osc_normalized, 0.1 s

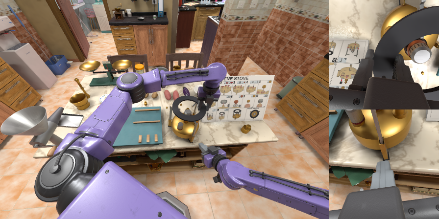R 441 11 103, 53 63 -57, 77 -64 0, 0. L 591 82 221, 0 -1 -100, -43 90 -1, 34. Base. Head 31 49. Camera 118 40 698, 56 34 -75, 51 -86 0

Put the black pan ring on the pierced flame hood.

[0.000, 0.000, 0.000, 0.000, 0.000, 0.000, 1.00, 0.002, 0.003, -0.017, 0.000, 0.000, 0.000, 0.53, 0.000, 0.000, 0.000, 0.000, 0.000]
